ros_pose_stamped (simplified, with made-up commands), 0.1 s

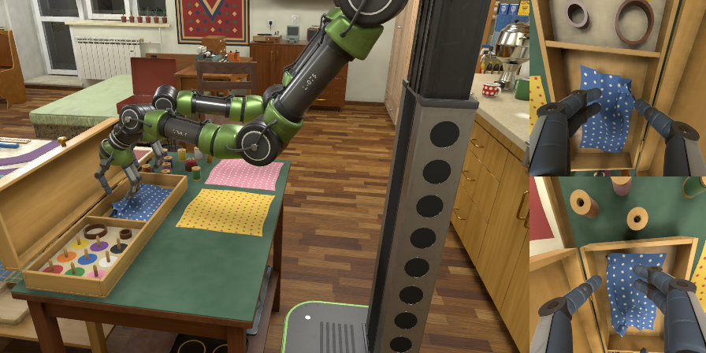R 713 -110 858, 8 0 -100, -100 2 -8, 43, tips 0 -31 146, 12 29 147, -12 30 147. L 709 85 857, 7 0 -100, 100 -2 7, 46, tips 0 32 145, 12 -31 146, -12 -31 146. Base. Camera 178 1027 1371, 11 -90 -42, -99 -13 1
right_pose: {position: {x: 0.7127, y: -0.1097, z: 0.8577}, orientation: {x: -0.700, y: 0.713, z: -0.030, w: 0.030}}
right_gripper: {position: 0.0433}
right_thumb: {thumb_x: 0.0000, thumb_y: -0.0309, thumb_z: 0.1459}
right_index: {index_x: 0.0115, index_y: 0.0295, index_z: 0.1469}
right_middle: {middle_x: -0.0115, middle_y: 0.0296, middle_z: 0.1469}
left_pose: {position: {x: 0.7092, y: 0.0847, z: 0.8574}, orientation: {x: 0.714, y: 0.699, z: 0.026, w: 0.024}}
left_gripper: {position: 0.0457}
left_thumb: {thumb_x: 0.0000, thumb_y: 0.0320, thumb_z: 0.1452}
left_index: {index_x: 0.0115, index_y: -0.0307, index_z: 0.1464}
left_middle: {middle_x: -0.0115, middle_y: -0.0308, middle_z: 0.1464}
base: {forward: 0.0000, left: 0.0000, turn_left: 0.000}

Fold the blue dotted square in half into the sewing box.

right_pose: {position: {x: 0.7226, y: -0.1052, z: 0.8380}, orientation: {x: -0.700, y: 0.714, z: -0.009, w: 0.007}}
right_gripper: {position: 0.0421}
right_thumb: {thumb_x: 0.0000, thumb_y: -0.0302, thumb_z: 0.1459}
right_index: {index_x: 0.0115, index_y: 0.0295, index_z: 0.1468}
right_middle: {middle_x: -0.0115, middle_y: 0.0288, middle_z: 0.1469}
left_pose: {position: {x: 0.7212, y: 0.0776, z: 0.8373}, orientation: {x: 0.714, y: 0.700, z: 0.006, w: 0.004}}
left_gripper: {position: 0.0467}
left_thumb: {thumb_x: 0.0000, thumb_y: 0.0327, thumb_z: 0.1452}
left_index: {index_x: 0.0115, index_y: -0.0302, index_z: 0.1464}
left_middle: {middle_x: -0.0115, middle_y: -0.0311, middle_z: 0.1464}
